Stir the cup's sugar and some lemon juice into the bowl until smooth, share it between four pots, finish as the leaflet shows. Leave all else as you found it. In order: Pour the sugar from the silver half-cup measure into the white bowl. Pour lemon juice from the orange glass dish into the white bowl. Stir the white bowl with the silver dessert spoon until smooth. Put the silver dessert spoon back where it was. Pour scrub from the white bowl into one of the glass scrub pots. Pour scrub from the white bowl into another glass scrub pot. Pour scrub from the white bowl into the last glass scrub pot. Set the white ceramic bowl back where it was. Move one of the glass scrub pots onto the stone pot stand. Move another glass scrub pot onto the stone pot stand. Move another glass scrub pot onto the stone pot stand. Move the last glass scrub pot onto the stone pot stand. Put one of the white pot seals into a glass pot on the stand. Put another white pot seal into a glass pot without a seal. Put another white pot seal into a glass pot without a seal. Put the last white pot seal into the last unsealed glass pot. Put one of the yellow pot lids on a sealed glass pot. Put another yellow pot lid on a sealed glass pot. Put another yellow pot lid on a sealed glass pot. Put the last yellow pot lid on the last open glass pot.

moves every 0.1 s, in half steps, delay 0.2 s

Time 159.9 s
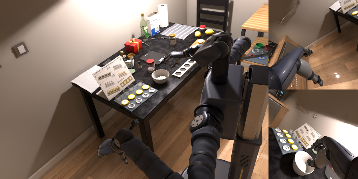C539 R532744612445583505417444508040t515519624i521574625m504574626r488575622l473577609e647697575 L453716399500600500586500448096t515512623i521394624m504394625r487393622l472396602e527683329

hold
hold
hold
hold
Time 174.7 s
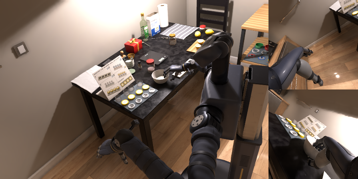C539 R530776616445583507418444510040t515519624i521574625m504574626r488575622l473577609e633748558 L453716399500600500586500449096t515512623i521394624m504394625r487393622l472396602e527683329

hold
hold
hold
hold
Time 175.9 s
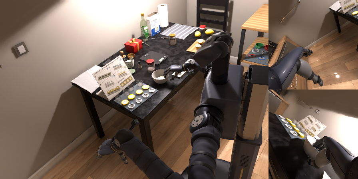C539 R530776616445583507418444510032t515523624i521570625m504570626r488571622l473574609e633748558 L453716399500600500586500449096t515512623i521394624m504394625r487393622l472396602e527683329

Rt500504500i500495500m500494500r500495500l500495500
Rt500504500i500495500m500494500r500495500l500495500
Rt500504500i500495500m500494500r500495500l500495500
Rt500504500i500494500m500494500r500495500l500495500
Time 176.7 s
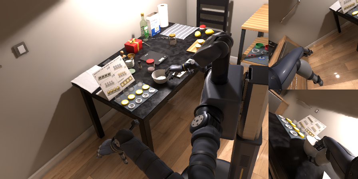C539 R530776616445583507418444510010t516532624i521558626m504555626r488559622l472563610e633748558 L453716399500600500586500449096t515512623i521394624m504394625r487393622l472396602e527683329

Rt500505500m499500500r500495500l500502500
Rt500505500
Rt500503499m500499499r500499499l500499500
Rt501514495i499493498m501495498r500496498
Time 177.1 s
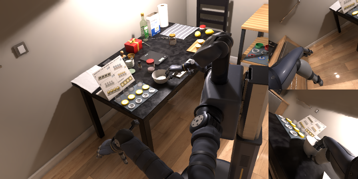C539 R530776616445583507418444510003t515537625i521558625m504552626r488553622l472563609e633748558 L453716399500600500586500449096t515512623i521394624m504394625r487393622l472396602e527683329

Rt503524489i499487495m501492496r501495498l500498500
Rt504529486i499485494m501490495r501495498
Rr501494497l500498499
Rt503527487i499485494l500498499
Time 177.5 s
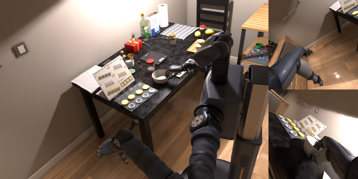C539 R530776616445583507418444510000t515540624i521556625m504551625r488553622l472561609e633748558 L453716399500600500586500449096t515512623i521394624m504394625r487393622l472396602e527683329

hold
Rr501496498
hold
hold
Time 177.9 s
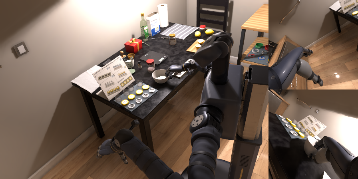C539 R530776616445583507418444510000t516541624i520556625m505551625r488551621l472560609e633748558 L453716399500600500586500449096t515512623i521394624m504394625r487393622l472396602e527683329

hold
hold
hold
hold
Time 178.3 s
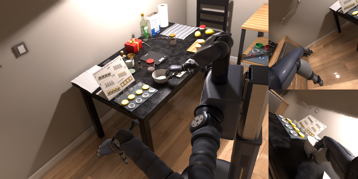C539 R530776616445583507417444510000t516541624i520556625m505551625r488551621l472560608e633748558 L453716399500600500586500449096t515512623i521394624m504394625r487393622l472396602e527683329

R500498500t501527487r500497499
R500484500
R500466500
R500446500
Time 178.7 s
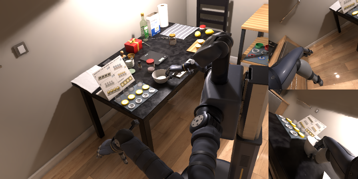C539 R530776616445583507417444510000t516541624i520556625m505551625r488552621l472560608e633748558 L453716399500600500586500449096t515512623i521394624m504394625r487393622l472396602e527683329

R500432500
R495424497502500499500
R486422493504496499500
R462432487509488496500
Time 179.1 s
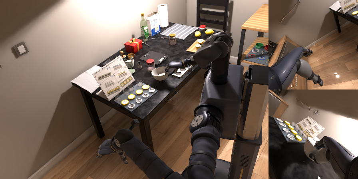C539 R530766616445583507417445510000t516541624i520556625m505551625r488551621l472560609e636743562 L453716399500600500586500449096t515512623i521394624m504394625r487393622l472396602e527683329

R439446481516482490500
R430460479518482489500e472408574
R435474480518482489500e473364579
R438482477518482489500t500526487i500484493m500491495r500497498e457350573
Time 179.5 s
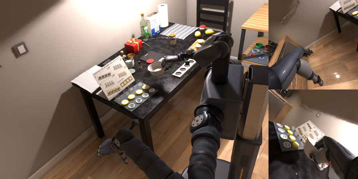C539 R522752613449586508414449500000t516541624i520556625m505551625r488551621l472560608e635732572 L453716399500600500586500449096t515512623i521394624m504394625r487393622l472396602e527683329

R427484474519480487500e428358564
R414484473521476486500
R407486471523474486500e388404540
R407486471523474486500e388430523
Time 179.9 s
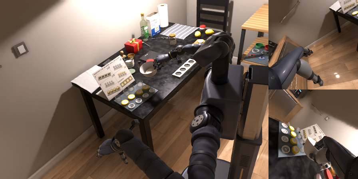C539 R508748609456589513411459482000t516541624i519556625m505551625r487551621l472560609e625701588 L453716399500600500586500448096t515512623i521394624m504394625r487393622l472396602e527683329

R411492468523474484500e386456514
R411492470523476486500e392478506
R414496471523476486500t499526488r501497499e394490499
R414500471523476486500e392490491
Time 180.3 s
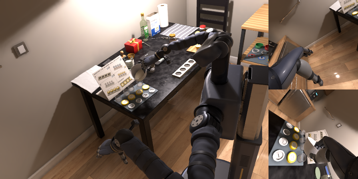C539 R487746603465591520413475458000t516541623i519556625m505551625r487551621l472560609e600685594 L453716399500600500586500449096t515512623i521394624m504394625r487393622l472396602e527683329

R412502472523474486500
R411502470523474484500
R411502470523476486500
R414502471523476486500
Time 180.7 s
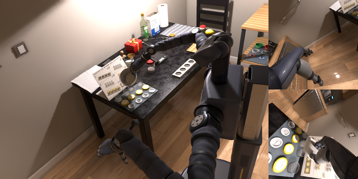C539 R466747596472591530422497437000t516541624i519556625m505551625r488552622l472560609e569682590 L453716399500600500586500449096t515512623i521394624m504394625r487393622l472396602e527683329

R432500477520480489500
R452498482513486493500t498526488l501499500
R475498492508494498500e468498480
R493498498502498501500e488494493
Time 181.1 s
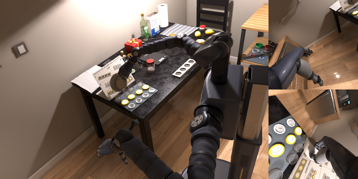C539 R450748591477589538433514427000t516541624i519556625m505551625r488552622l472560609e552683583 L452716399500600500586500449096t515512623i521394624m504394625r487393622l472396602e528683329

hold
hold
hold
hold
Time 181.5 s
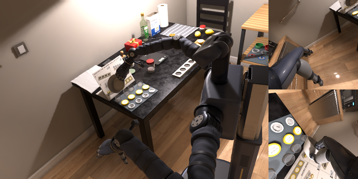C539 R447748590477589540436517425000t515541624i519556625m505551625r488552622l473560609e548683580 L453716399500600500586500449096t515512623i521394624m504394625r487393622l472396602e527683329

hold
R501496498
hold
R502496499t497525488r501496498l499499500
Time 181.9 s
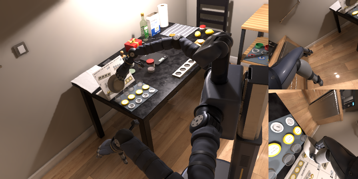C539 R447748590477589540435517426000t515541624i519556625m505551625r488552622l473560609e548682581 L452716399500600500586500449096t515512623i521394624m504394625r487393622l472396602e528683329

hold
hold
Rl500498500
hold
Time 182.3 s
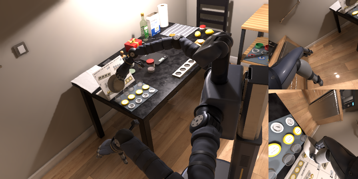C539 R447748590477589540435517426000t515541624i519556625m505551625r488552622l472560609e548682581 L452716399500600500586500449096t515512623i521394624m504394625r487393622l472396602e528683329

hold
Rr500496498l501497499
hold
hold
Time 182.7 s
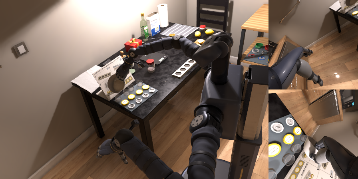C539 R447748590477589540435517426000t515541624i519556625m505551625r488552622l472560609e548682581 L453716399500600500586500449096t515512623i521394624m504394625r487393622l472396602e528683329

hold
hold
hold
hold
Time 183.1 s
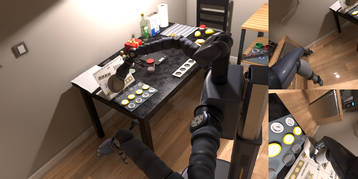C539 R447748590477589540435517426000t515541624i519556625m505551625r487552622l473559609e548682581 L453716399500600500586500449096t515512623i521394624m504394625r487393622l472396602e528683329

hold
hold
hold
hold
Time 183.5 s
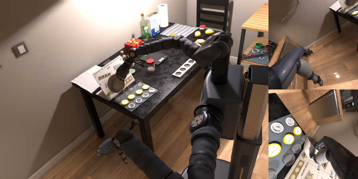C539 R447748590477589540435517426000t515541624i519556625m505551625r487552622l473559609e548682581 L453716399500600500586500449096t515512623i521394624m504394625r487393622l472396602e528683329

hold
hold
hold
hold
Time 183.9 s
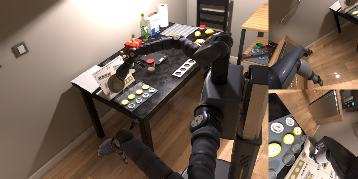C539 R447748590477589540435517426000t515541624i519556625m505551625r487552622l473559609e548682581 L453716399500600500586500449096t515512623i521394624m504394625r487393622l472396602e528683329

Rt496524488l500498500
hold
hold
hold
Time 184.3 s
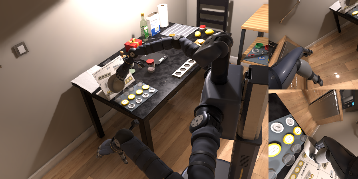C539 R447748590477589540435517426000t515541624i519556625m505551625r487552622l472559609e548682581 L453716399500600500586500449096t515512623i521394624m504394625r487393622l472396602e528683329

Rl500497499
hold
hold
hold
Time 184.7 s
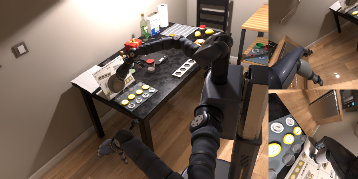C539 R447748590477589540435517426000t515541624i519556625m505551625r487552622l472559609e548682581 L453716399500600500586500449096t515512623i521394624m504394625r487393622l472396602e528683329

hold
hold
hold
hold
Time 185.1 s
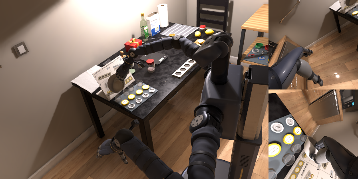C539 R447748590477589540435517426000t515541624i519556625m505551625r487552621l472558609e548682581 L453716399500600500586500449096t515512623i521394624m504394625r487393622l472396602e528683329

hold
hold
hold
hold
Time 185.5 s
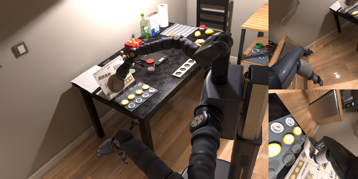C539 R447748590477589540435517426000t515541624i519556625m505551625r487552621l472558609e548682581 L453716399500600500586500449096t515512623i521394624m504394625r487393622l472396602e528683329

Rt495524488r501497499l501497499
hold
hold
hold
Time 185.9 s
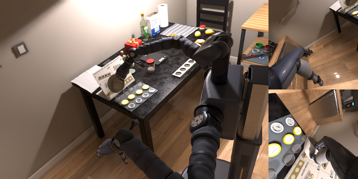C539 R447748590477589540435517426000t515541624i519556625m505551625r488552621l472558609e548682581 L453716399500600500586500449096t515512623i521394624m504394625r487393622l472396602e528683329

hold
hold
hold
hold
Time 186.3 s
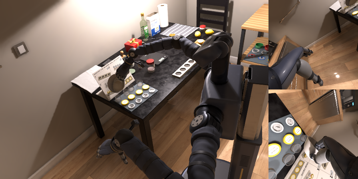C539 R447748590477589540435517426000t515540624i519556625m505551625r488552622l472558609e548682581 L453716399500600500586500449096t515512623i521394624m504394625r487393622l472396602e528683329

hold
hold
hold
Rt496524489l502497499
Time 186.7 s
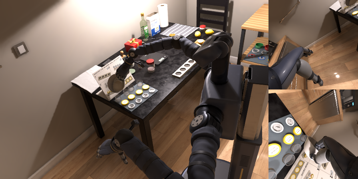C539 R447748590477589540435517426000t515540624i519556625m505551625r488552622l472558609e548682581 L453716399500600500586500449096t515512623i521394624m504394625r487393622l472396602e528683329

hold
hold
hold
hold
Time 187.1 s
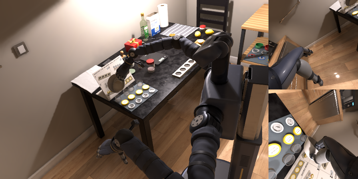C539 R447748590477589540435517426000t515540624i519556625m505551625r488552622l473558609e548682581 L453716399500600500586500449096t515512623i521394624m504394625r487393622l472396602e528683329

hold
hold
hold
hold
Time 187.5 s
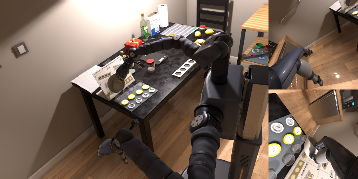C539 R447748590477589540435517426000t515540624i519556625m505551625r488552622l473558609e548682581 L453716399500600500586500449096t515512623i521394624m504394625r487393622l472396602e528683329

hold
hold
hold
hold
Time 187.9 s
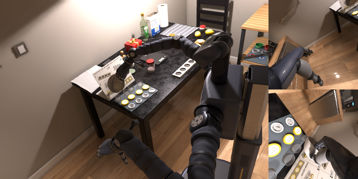C539 R447748590477589540435517426000t515540624i519556625m505551625r488552622l473558609e548682581 L453716399500600500586500449096t515512623i521394624m504394625r487393622l472396602e528683329

hold
Ri501485493l500498499
hold
hold
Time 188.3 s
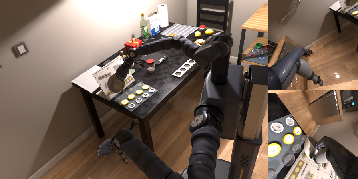C539 R447748590477589540435517426000t515540624i519556625m505551625r488552622l473558609e548682581 L453716399500600500586500449096t515512623i521394624m504394625r487393622l472396602e528683329

Ri499488495r500497499
hold
R499498498504496499500
R499498488521484492500
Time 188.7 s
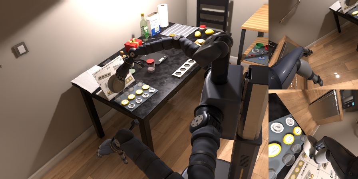C539 R447748590477589540435517426000t515540624i522555625m505551625r488552622l473559609e548682581 L453716399500600500586500449096t515512623i521394624m504394625r487393622l472396602e528683329

R496498478536474486500
R495496474538484486500
R496494476533498491500e475476478
R497494480531506494500e478484479
